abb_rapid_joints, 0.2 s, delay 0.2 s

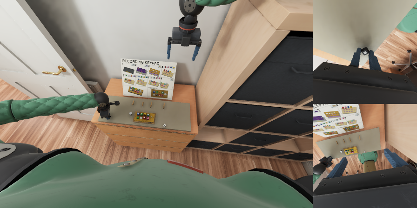R joints 127 30 -126 120 113 -64 74, 637 -60 461, 0 0 -100, 0 -100 0, 110. L joints 39 71 -78 123 52 -77 -17, 482 401 41, -4 13 -99, -97 -26 0, 24. Torso joints 838. Camera 132 11 804, 54 5 -84, 10 -100 0
T_ROB_R: MoveAbsJ [127.2,30.4,-125.5,119.6,112.6,-63.5,73.9], vmax, fine, tool0;
T_ROB_R: g_MoveTo 110.0;
T_ROB_L: MoveAbsJ [38.8,70.9,-78.0,123.4,52.1,-76.8,-16.8], vmax, fine, tool0;
T_ROB_L: g_MoveTo 24.4;
Set_torso [838.1];

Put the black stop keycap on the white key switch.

T_ROB_R: MoveAbsJ [127.2,30.4,-125.6,119.5,112.6,-63.5,73.8], vmax, fine, tool0;
T_ROB_L: MoveAbsJ [41.3,63.8,-77.3,126.9,53.6,-85.8,0.0], vmax, fine, tool0;
T_ROB_L: g_MoveTo 21.8;
